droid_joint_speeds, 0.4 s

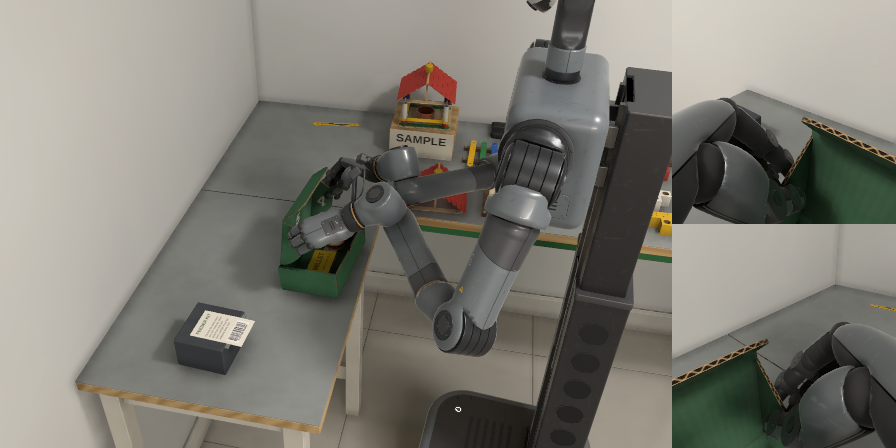R joints 0 19 -44 112 -38 -76 120, 526 -98 160, 58 30 -76, 54 -84 7, 3, tips 19 40 123, 25 64 126, 6 54 125, -13 49 120. L joints 9 30 -53 113 -31 -78 131, 534 88 161, 58 -35 -74, -59 -81 -8, 2, tips 20 -41 123, 25 -64 127, 6 -54 125, -13 -53 120. Torso joints 754. Base. Camera 82 1265 1152, 24 -76 -61, -96 -30 -1

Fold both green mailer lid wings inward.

[-0.23, 0.21, -0.19, -0.19, -0.73, 0.37, 0.79, 0.99, 0.000, 0.000, 0.000, 0.000, -0.002, -0.001, 0.000, 0.000, 0.000, 0.000, 0.000, 0.000, -0.23, 0.12, -0.18, -0.21, -0.78, 0.31, 0.67, 1.00, 0.000, 0.000, 0.000, 0.000, 0.000, 0.000, 0.000, 0.000, 0.000, 0.000, 0.000, 0.000, 0.000, 0.000, 0.000, 0.000]
